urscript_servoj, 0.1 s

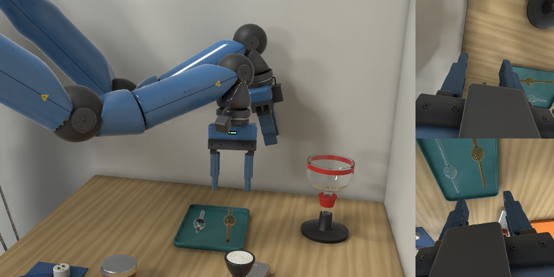R joints -33 45 60 -8 -110 -58, 593 80 118, 0 -15 -99, 100 -2 1, 55. L joints 5 36 86 0 -107 -11, 679 266 168, 26 2 -97, -10 -99 -5, 50. Torso joints 615. Camera 609 -895 512, -6 95 -29, 100 7 2
servoj([-0.5807, 0.7931, 1.0546, -0.1426, -1.9181, -1.0160]) # right
rq_move(106) # right
servoj([0.0858, 0.6314, 1.5064, 0.0024, -1.8640, -0.1938]) # left
rq_move(120) # left
set_torso([0.615])

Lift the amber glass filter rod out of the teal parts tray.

servoj([-0.5812, 0.7987, 1.0713, -0.1438, -1.9398, -1.0189]) # right
servoj([0.0856, 0.6432, 1.5148, 0.0025, -1.8846, -0.1935]) # left
set_torso([0.590])
